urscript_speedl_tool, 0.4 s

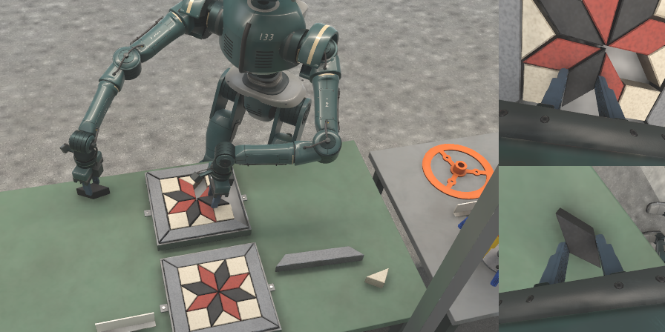R -418 1541 1219, 1 100 -1, 30 1 95, 40. L -25 1530 1178, -16 99 -4, -24 0 97, 40. Base. Camera 1584, 5 76 65, 100 -6 0

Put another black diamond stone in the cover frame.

speedl(in_tool([0.000, 0.000, 0.000, 0.00, 0.00, 0.00]), a=5) # right
rq_move(189) # right
speedl(in_tool([0.000, 0.000, 0.003, 0.00, 0.00, 0.00]), a=5) # left
rq_move(127) # left
set_base([0.000, 0.000, 0.000])
